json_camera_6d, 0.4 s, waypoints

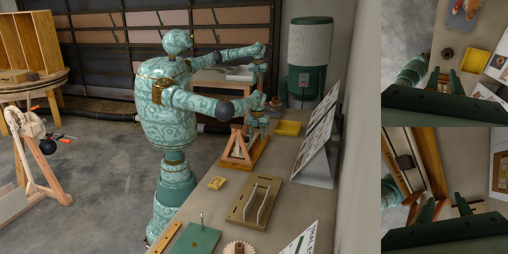R 346 51 1580, 7 91 41, 89 12 -43, 49. L 439 -295 1973, 7 91 41, 89 12 -43, 24. Base. Camera 872, -7 -91 -41
{"right": {"position": [0.346, 0.051, 1.580], "rotation": [0.446, -0.396, 0.803, 0.892, 0.122, -0.435], "gripper": 0.049}, "left": {"position": [0.439, -0.295, 1.973], "rotation": [0.444, -0.397, 0.803, 0.893, 0.125, -0.433], "gripper": 0.024}, "base": [0.000, 0.000, 0.000]}

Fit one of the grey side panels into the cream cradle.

{"right": {"position": [0.329, 0.112, 1.451], "rotation": [0.446, -0.396, 0.803, 0.892, 0.122, -0.435], "gripper": 0.028}, "left": {"position": [0.439, -0.295, 1.973], "rotation": [0.445, -0.396, 0.803, 0.893, 0.125, -0.433], "gripper": 0.024}, "base": [0.000, 0.000, 0.000]}
